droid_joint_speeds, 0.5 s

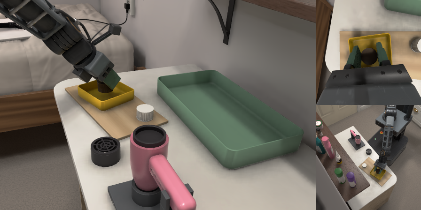R joints -31 55 74 -49 19 -114, 665 302 64, 64 9 -76, 13 -99 -1, 41. Torso joints 378. Camera 291 -350 403, 57 66 -49, 78 -63 5

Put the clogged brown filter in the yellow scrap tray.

[0.00, 0.09, -0.04, -0.10, -0.03, 0.11, 0.43, 0.000]
